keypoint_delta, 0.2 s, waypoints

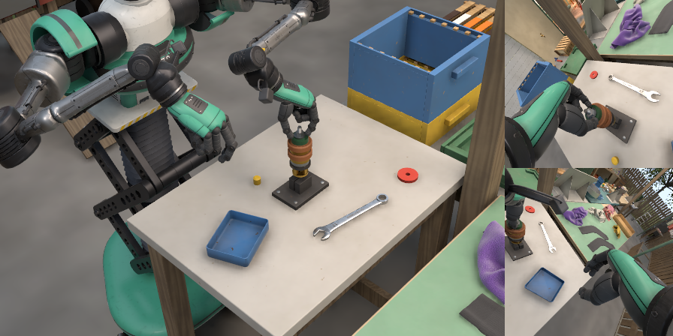R -125 824 1039, 0 100 0, 94 0 -34, 32, tips 15 23 125, 24 70 125, 6 70 125, -10 40 66, -22 39 60. L 52 938 1239, 0 100 0, -98 0 -18, 13, tips 15 -27 124, 15 -68 125, 7 -43 72, -10 -40 64, -22 -40 57. Base. Camera 1941, -4 64 77, 100 6 0

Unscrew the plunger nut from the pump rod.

R500500500504500498496500501t500500500i500500500m500501499r500500500l501500500 L490498492504500500495500499t500500500i500501500m499500501r500500501l501500501 B500500500
